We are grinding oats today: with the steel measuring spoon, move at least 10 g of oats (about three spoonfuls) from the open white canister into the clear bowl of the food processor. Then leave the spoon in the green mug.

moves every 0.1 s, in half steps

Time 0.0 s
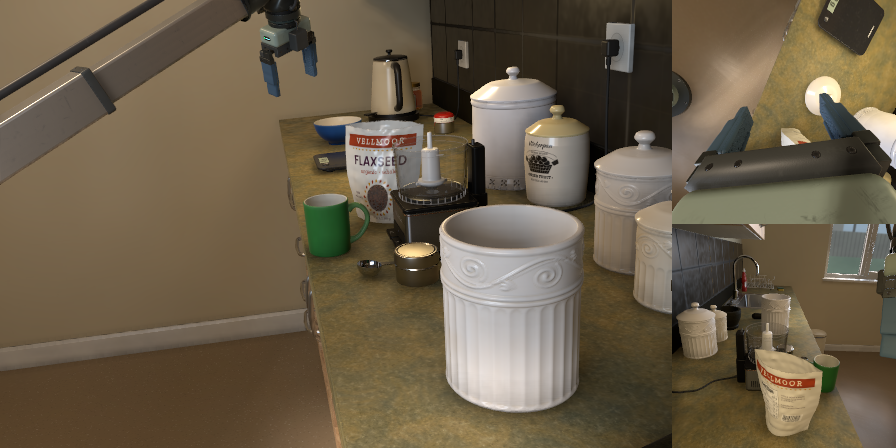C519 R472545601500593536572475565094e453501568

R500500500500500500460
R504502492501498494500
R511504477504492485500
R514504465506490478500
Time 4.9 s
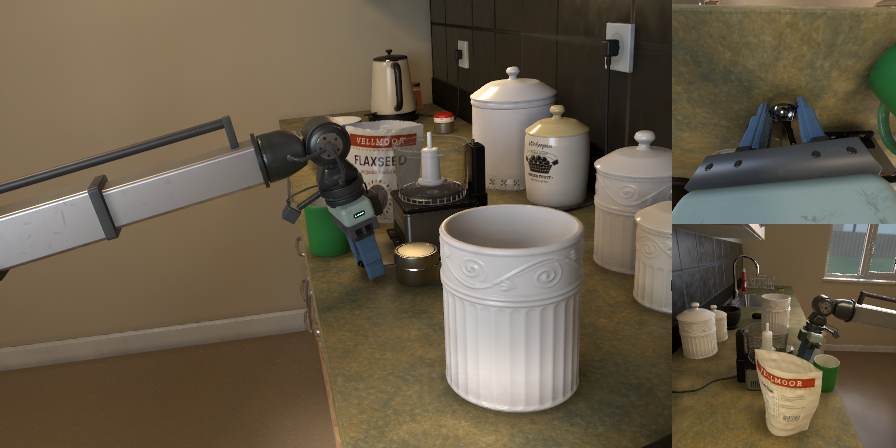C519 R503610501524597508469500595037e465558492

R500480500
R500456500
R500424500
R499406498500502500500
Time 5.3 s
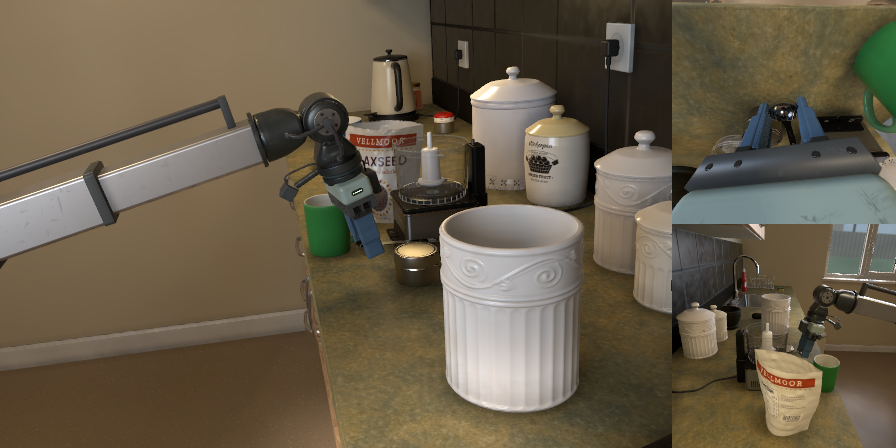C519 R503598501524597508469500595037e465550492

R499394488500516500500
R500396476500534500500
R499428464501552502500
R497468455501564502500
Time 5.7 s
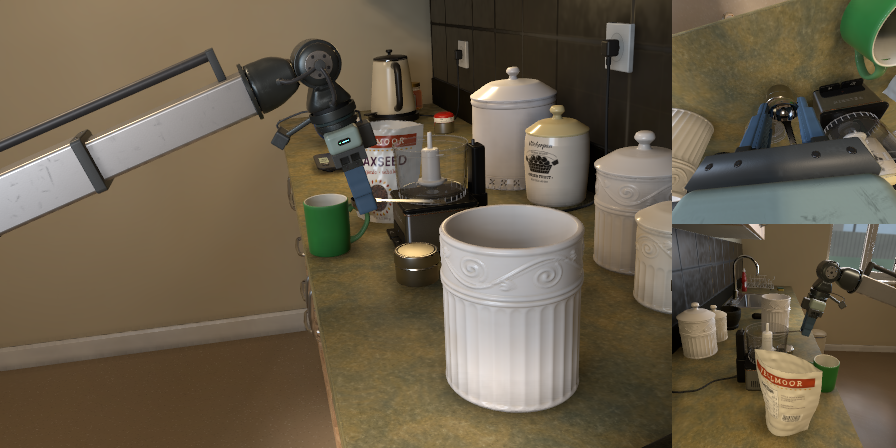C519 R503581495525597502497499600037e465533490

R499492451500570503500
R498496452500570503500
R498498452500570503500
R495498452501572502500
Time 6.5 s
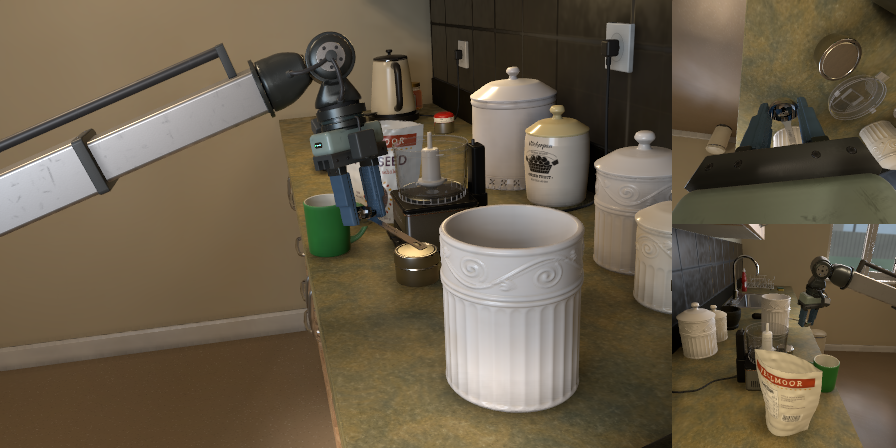C519 R502580475512598482585499552037e470531483

R496510454501570502500
R495512455500570500500
R496514454500572500500
R495518455502572499500
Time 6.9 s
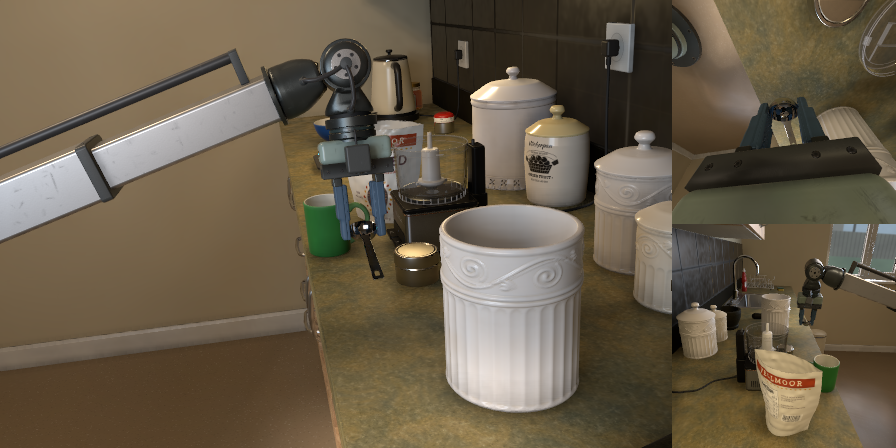C519 R501583465501598479600499504037e475533476

R496520454503572500500
R495518455503570500500
R496518456503570500500
R495518455502570499500
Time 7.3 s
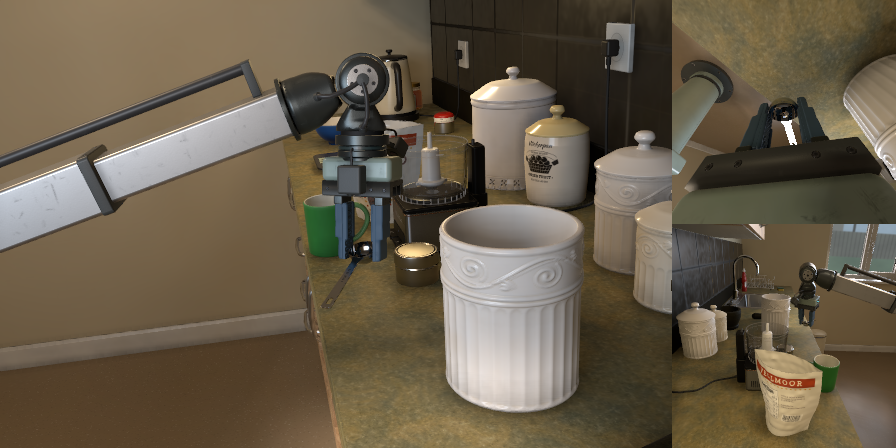C519 R500587456491598483589500454037e480537466

R496528461502564499500
R497542465500554500500
R498562480500534500500
R500576490500516500500
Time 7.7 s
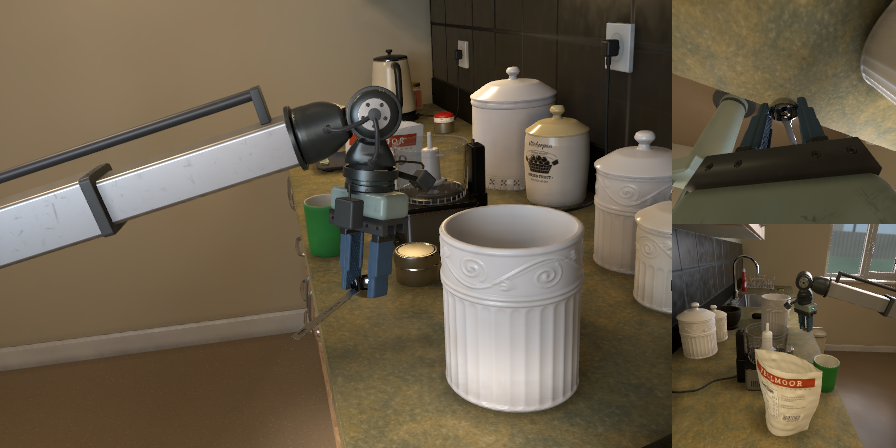C519 R499597450487598487569500427037e482544457

R500568497
R502554499
R500540500
R500530500
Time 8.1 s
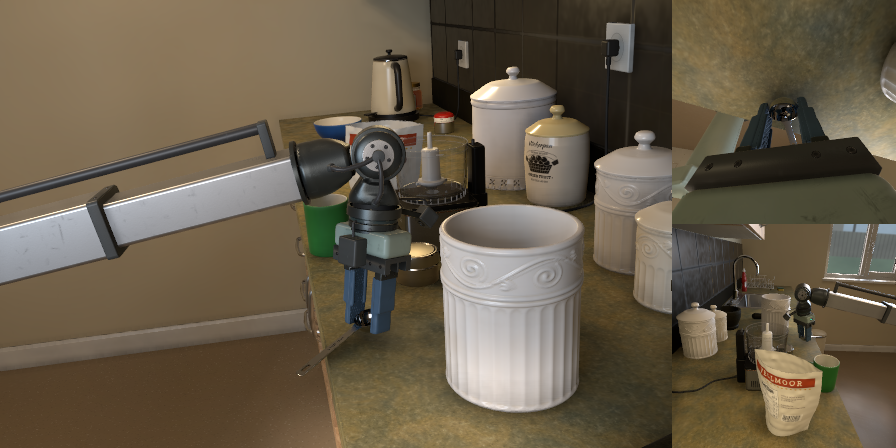C519 R499608450486598487568500427037e482555457

R498516501
R500506500
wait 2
R500500500500500500519
hold
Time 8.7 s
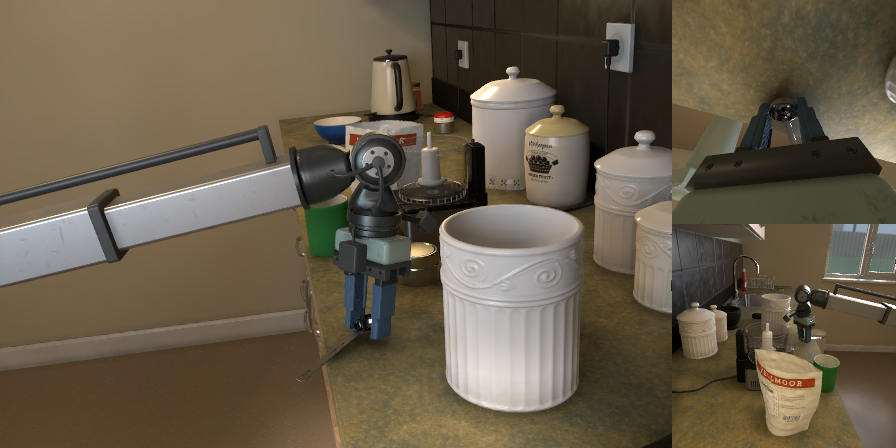C519 R499610450487598487568500427037e482557457

hold
hold
hold
hold
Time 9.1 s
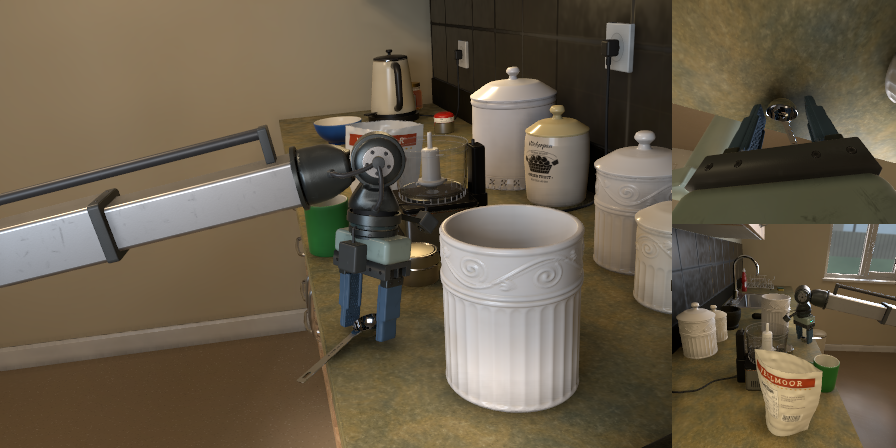C519 R499610450487598487568500427056e482557457

R500496500
R500480500502500496500
R499464498507500490474
R490456493518500477500
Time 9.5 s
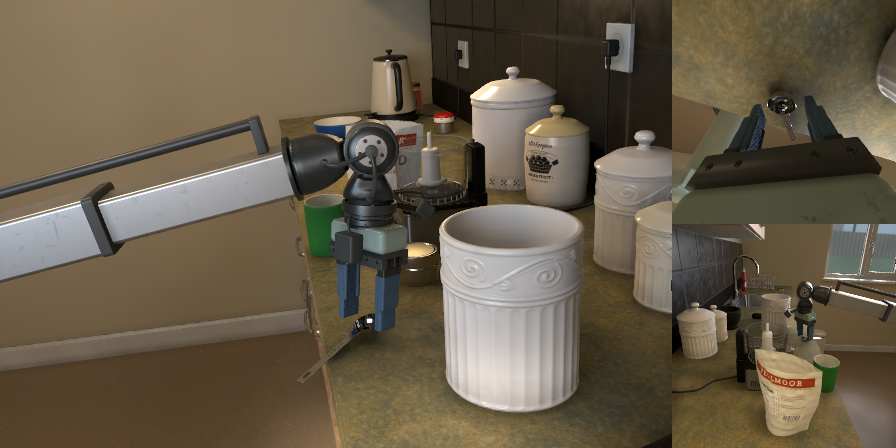C519 R499605449492599491568499427056e480554456

R481458484526498464500
R473478475533496454500
R465496468539496445500
R463510465542496443500
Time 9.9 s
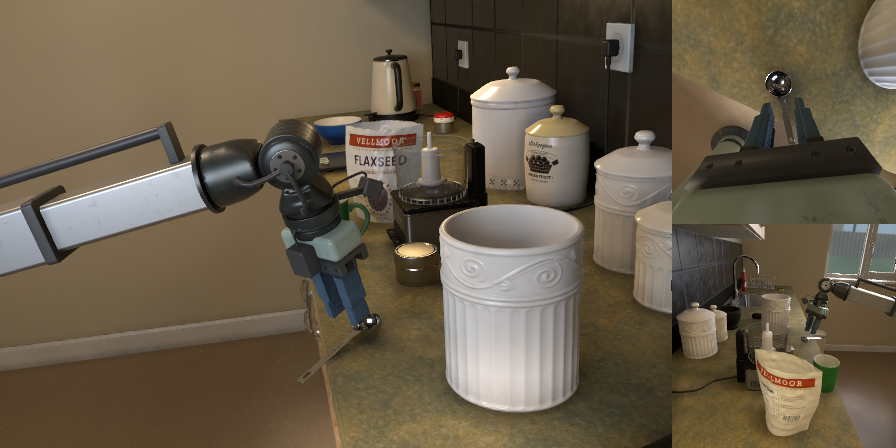C519 R493601444526595516569494428030e457550440

R460510465542496443497
R460512462544496441500
R463514465541496444500
R467520467537498449500
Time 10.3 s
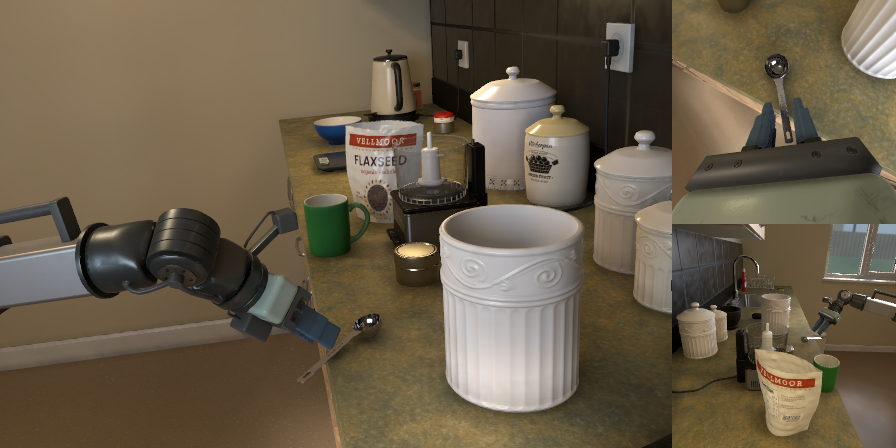C519 R485604436559568543567488427028e429566420

R470520472532498455500
R476516477524498465500
R485510486515500477500
R494506495509500489500
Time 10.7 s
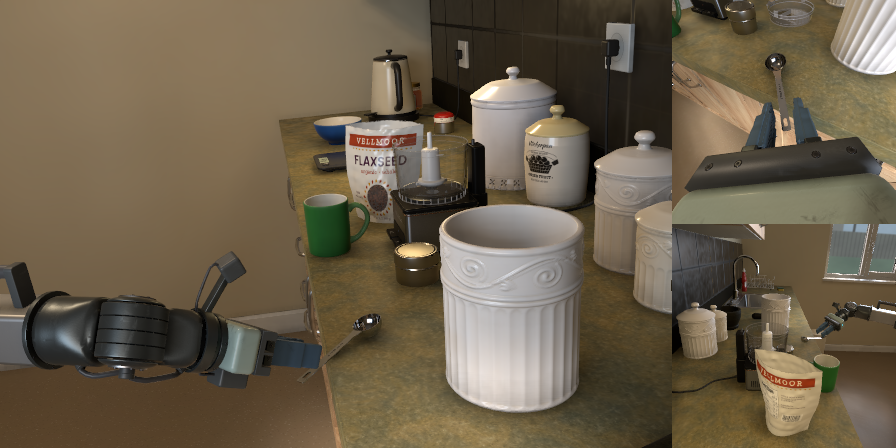C519 R480607432572545552564484425028e416581410

hold
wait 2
R500500500
R500502500
R503514500499496498500
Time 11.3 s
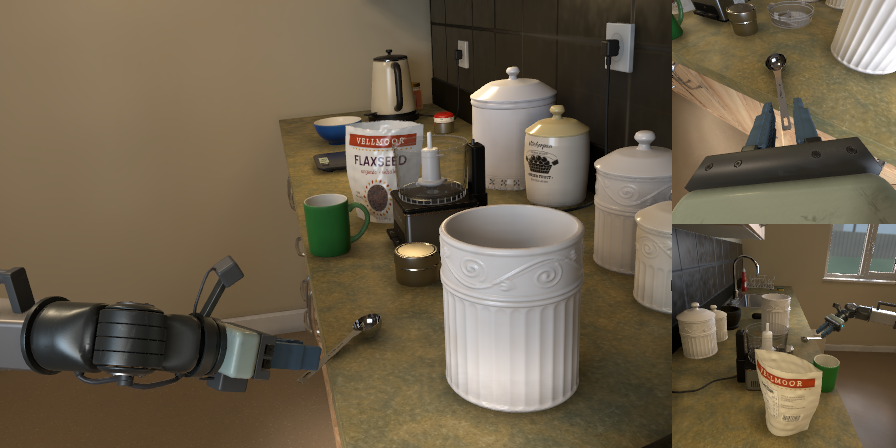C519 R481607432572545553565485425028e416583410

R506524501499494498500
R506526501497494500500
R503522500497496500473
R500514500
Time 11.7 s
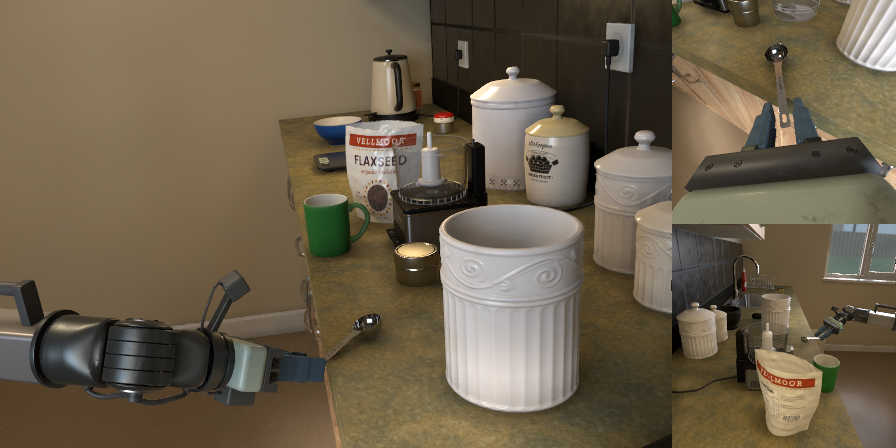C519 R481612433570545555567483428028e417587409

hold
hold
hold
hold
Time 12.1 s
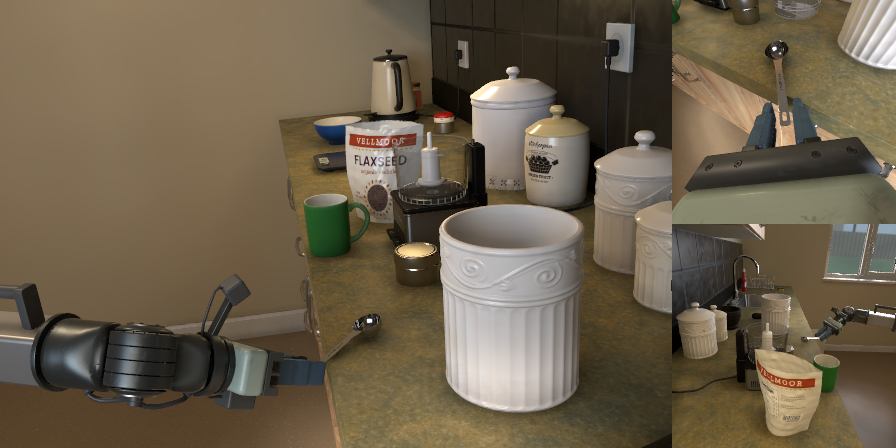C519 R481613432570545555567483428022e417587409

hold
hold
hold
hold
R500482500503500508500
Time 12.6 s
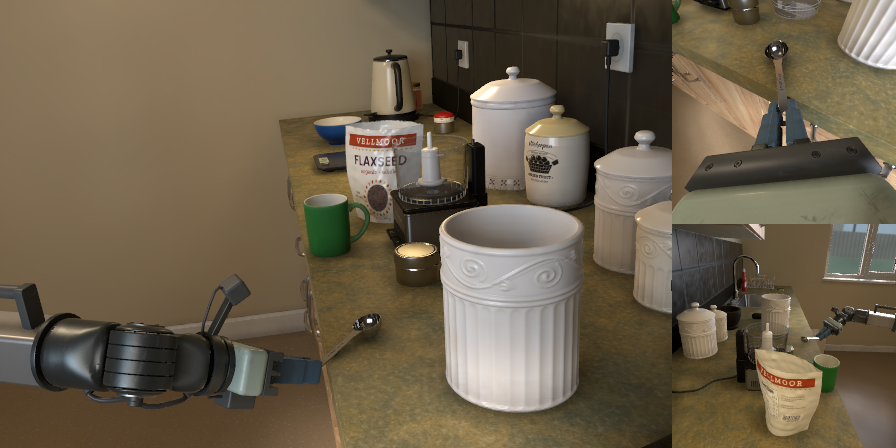C519 R481613432570545555567483428012e417587409

R499460498504498517500
R502432496503494525500
R510412490503490528500
R530394476499484526500
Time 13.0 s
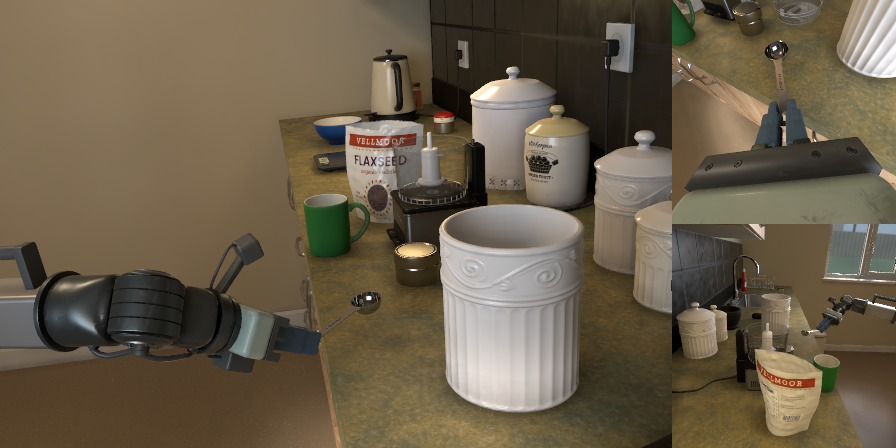C519 R482599431560554558572495430012e424571406

R546392465494478516500
R559390458493474507500
R562388456492470506500
R565394456492470506500
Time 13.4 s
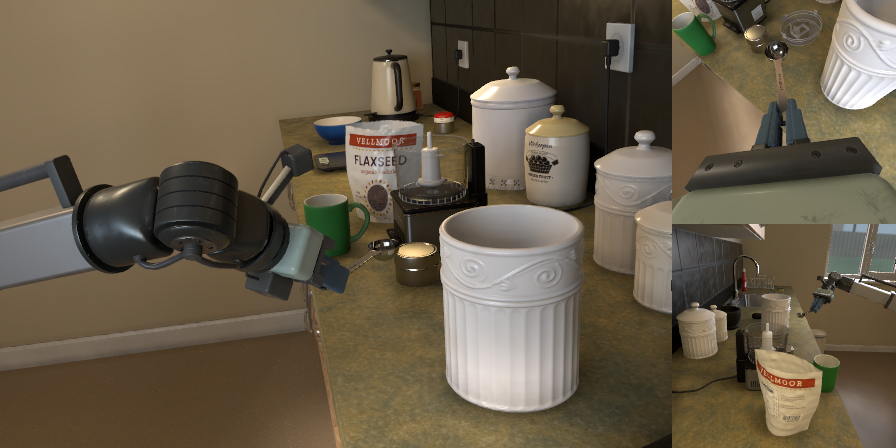C519 R493576423544562565583499445012e445547395

R569396456492472506500
R580410450492472506500
R589428446489472505500
R602450437491476504500
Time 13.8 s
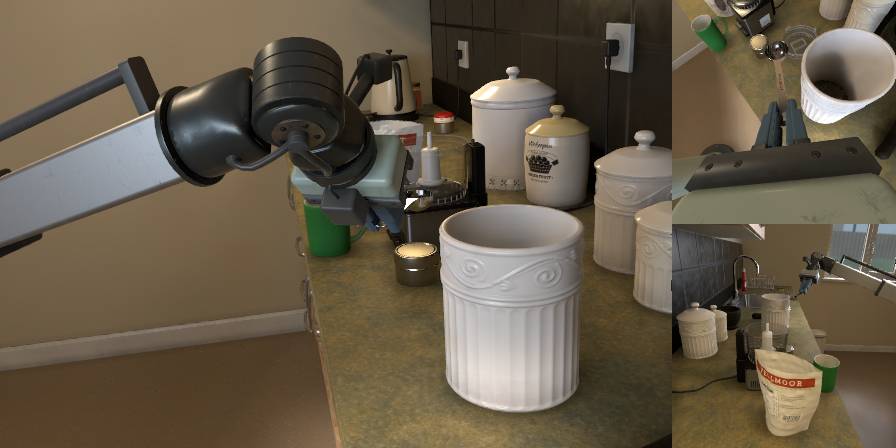C519 R509557413527569567593500463012e471526383

R607470433491478504500
R597490440492482503500
R584494449493486500500
R553498467496492501500
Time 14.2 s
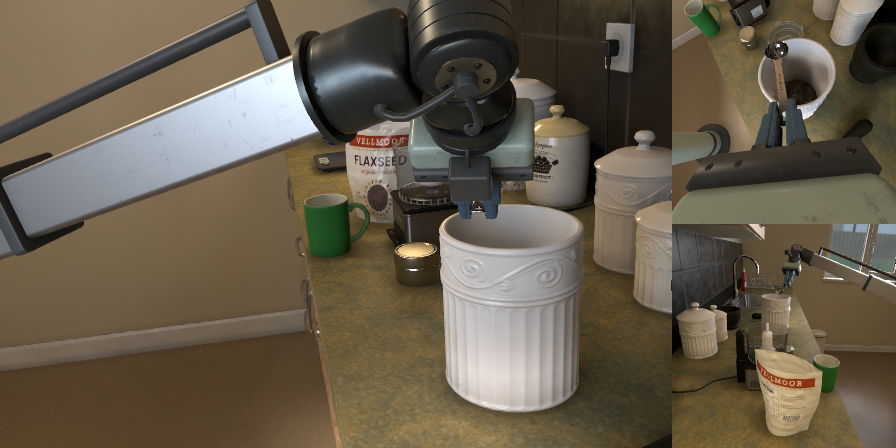C519 R530553400516573566597500476012e498519371

R534498478496494501500
R519498489
hold
hold
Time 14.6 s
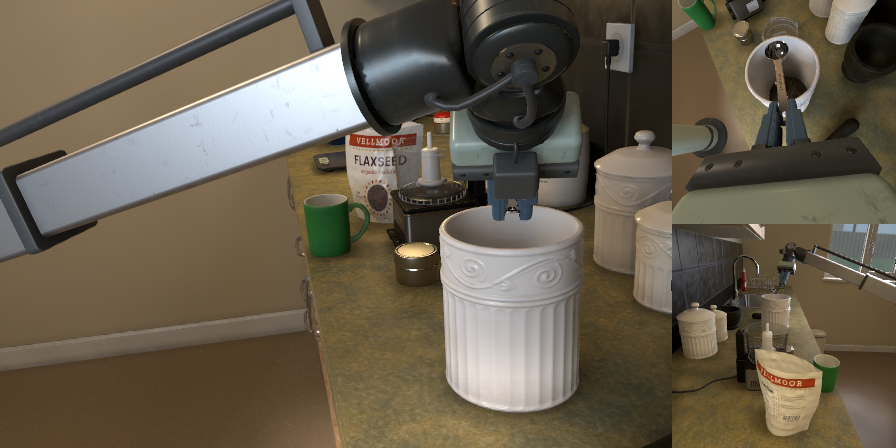C519 R535553397514575565598500479012e504517369

hold
R506506505491494501500
R513514511480486502500
R520524520466478504500
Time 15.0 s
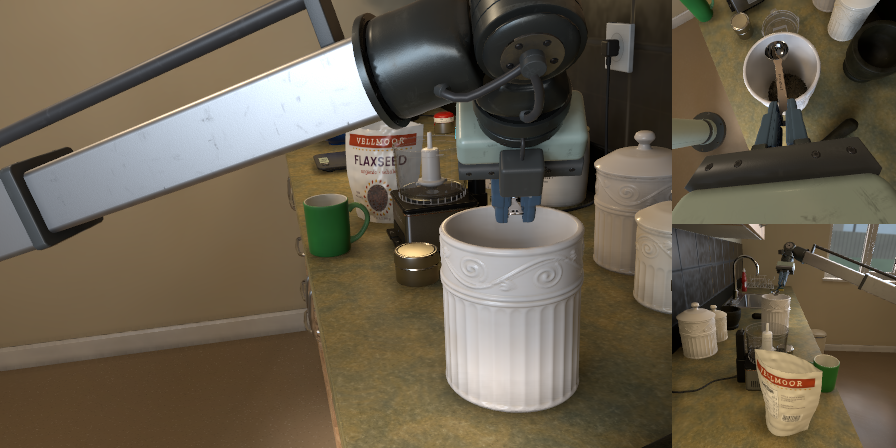C519 R536554398511579561599499483012e507516372

R523530528455474505500
R521532536446476504500
R515532541444480504500
R507540541444488501500
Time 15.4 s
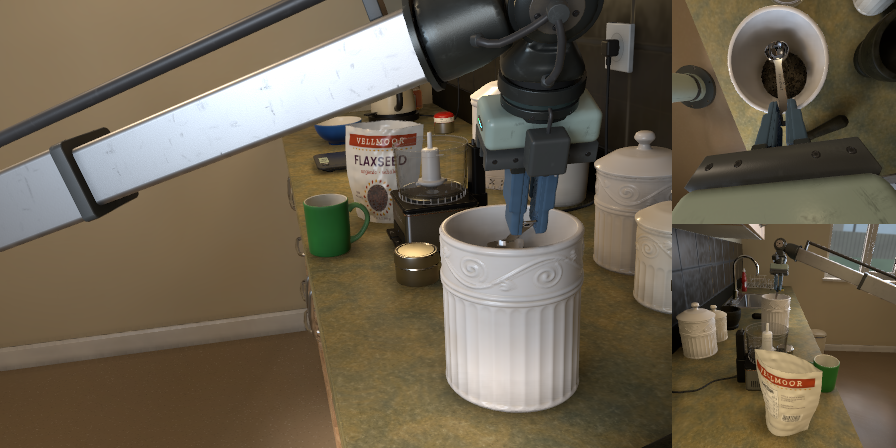C519 R540561405500595530600500500012e517514394

R505548541441494500500
R501550529440498499500
R500546517442500498500
R500538497446500497500
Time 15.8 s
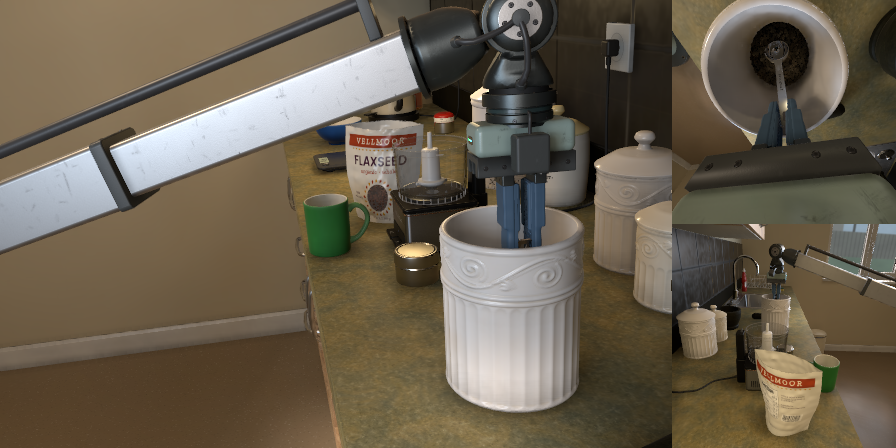C519 R540571411500599488600500503012e516521421

R501532484450500499500
R501526487460500499500
R500524500472500498500
R500520517484500499500
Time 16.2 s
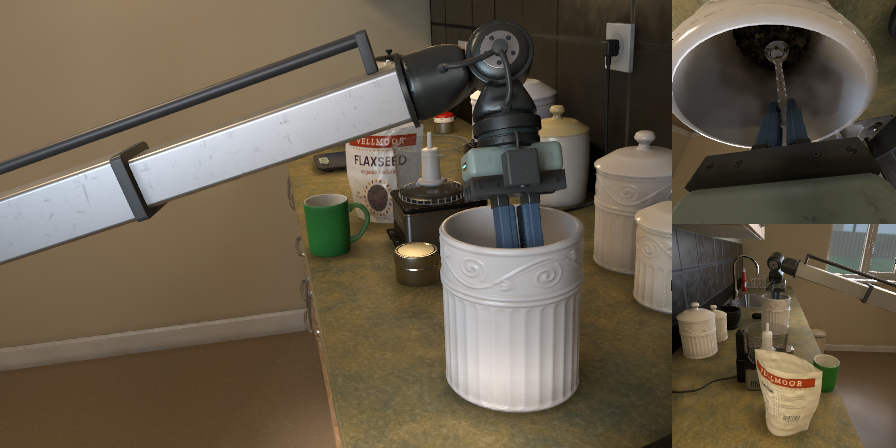C519 R540577410501591460600500503012e515530435

R500518527
R498516536
R498514536503500500500
R498514536506500501500
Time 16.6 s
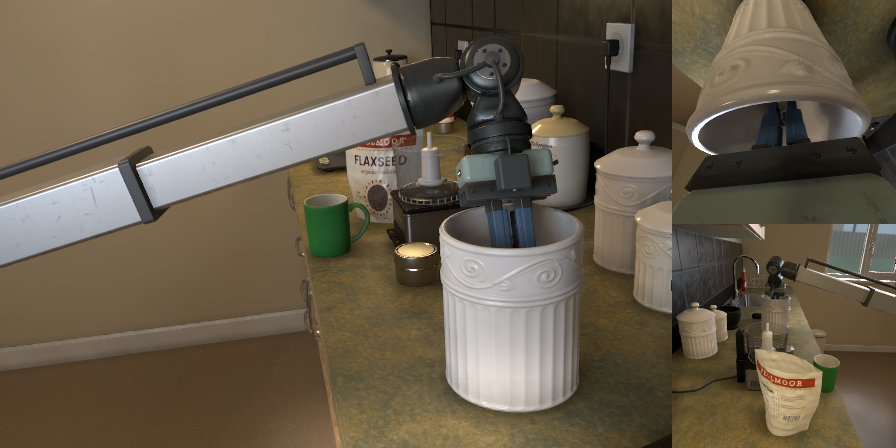C519 R540579416502590457600500503012e515533442

R499512530510500500500
R499512523516500501500
R498510511521500502500
R500512500528500502500
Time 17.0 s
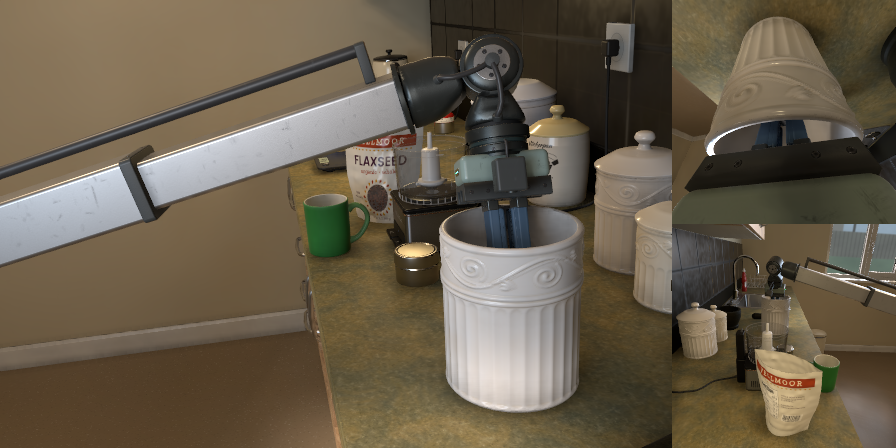C519 R540581420501594465600500503012e515533442

R500512490534500500500
R500512480538500502500
R501510474540500501500
R502508472540500501500
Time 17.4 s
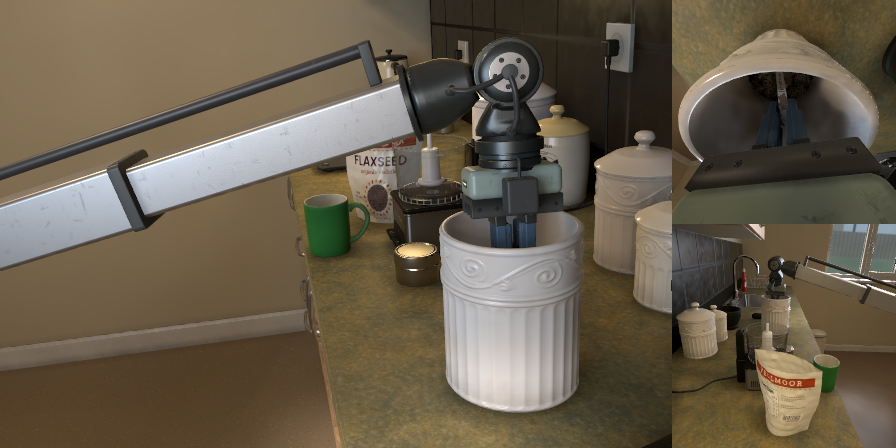C519 R540583417500600490600500503012e516532426

R500500473537500500500
R501482477536500502500
R499466478533500501500
R500446480527500500500
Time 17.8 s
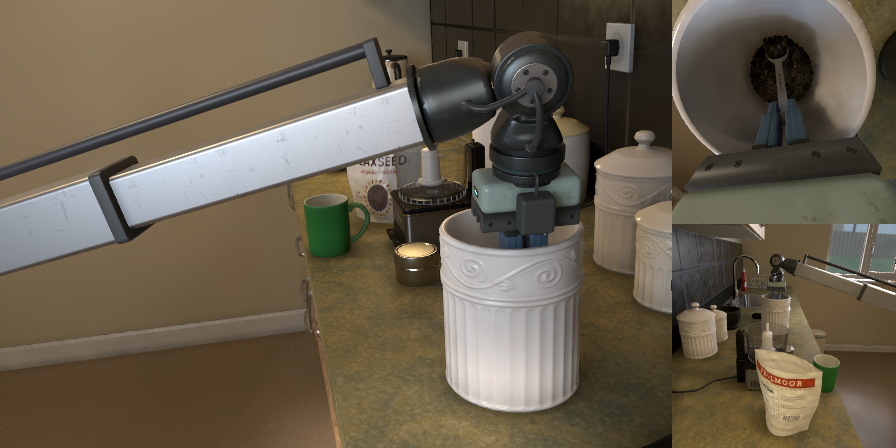C519 R540580411499599516600500503012e517529407

R501436487523500501500
R500434486523502501500
R497440482527504500500
R490452483532510500500
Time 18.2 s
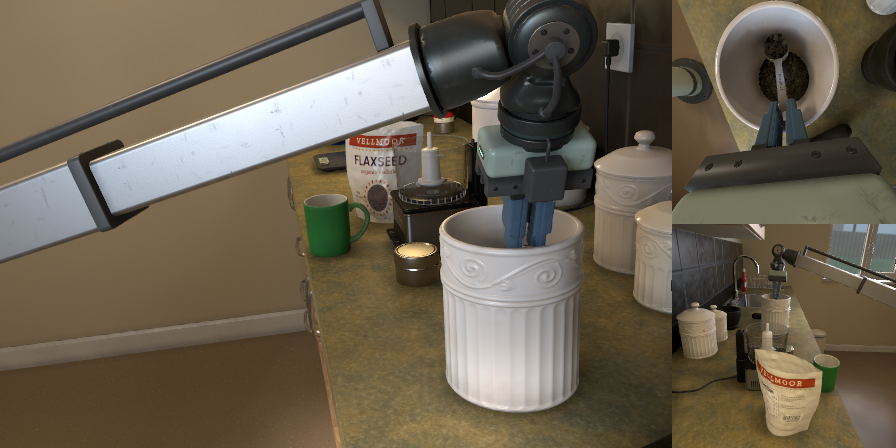C519 R540567408500594533600500502012e517519395

R487470482534516500500
R485480472538518498500
R485486462538518498500
R485480459536516496500
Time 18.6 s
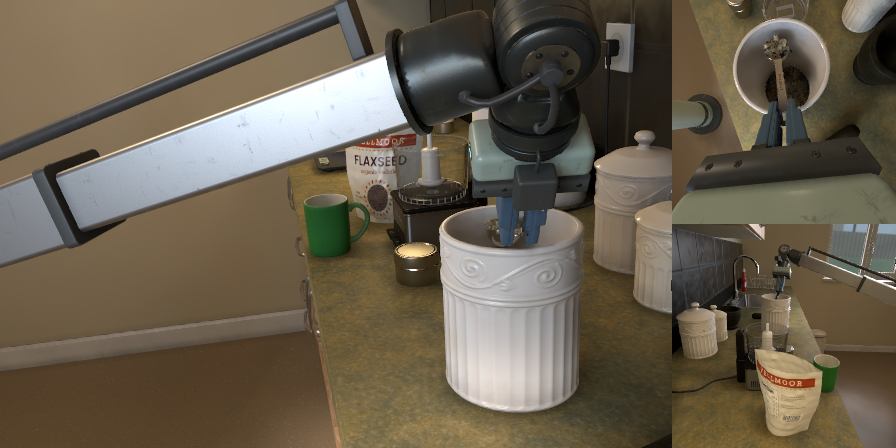C519 R537561402506582556599500489012e511521378

R489472464534514496500
R492472471527508496500
R497478482518504497500
R500486493509502499500
